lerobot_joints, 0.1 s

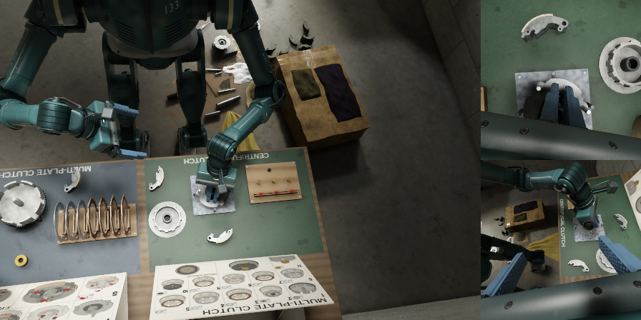R joints 62 32 -36 106 -79 91 -30, 424 -50 1108, -8 74 -67, 99 12 2, 110. L joints 39 26 -40 100 -145 90 26, 540 141 869, 41 -13 -90, -28 -96 1, 9. Torso joints 389. Base. Camera 870 35 2036, -35 17 -92, 13 98 13
{"right_j1.pos": 62.4, "right_j2.pos": 32.0, "right_j3.pos": -36.0, "right_j4.pos": 105.7, "right_j5.pos": -78.5, "right_j6.pos": 90.7, "right_j7.pos": -30.4, "right_grip.pos": 100, "left_j1.pos": 39.3, "left_j2.pos": 26.1, "left_j3.pos": -39.8, "left_j4.pos": 100.0, "left_j5.pos": -145.0, "left_j6.pos": 89.6, "left_j7.pos": 25.8, "left_grip.pos": 8, "t1.pos": 389.1, "forward.pos": 0.0, "left.pos": 0.0, "turn_left.pos": 0.0}

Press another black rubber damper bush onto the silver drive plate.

{"right_j1.pos": 62.4, "right_j2.pos": 31.8, "right_j3.pos": -36.1, "right_j4.pos": 105.2, "right_j5.pos": -78.6, "right_j6.pos": 90.8, "right_j7.pos": -30.7, "right_grip.pos": 100, "left_j1.pos": 38.2, "left_j2.pos": 26.0, "left_j3.pos": -40.5, "left_j4.pos": 98.6, "left_j5.pos": -145.8, "left_j6.pos": 87.3, "left_j7.pos": 25.4, "left_grip.pos": 0, "t1.pos": 388.9, "forward.pos": 0.0, "left.pos": -0.1, "turn_left.pos": 0.0}
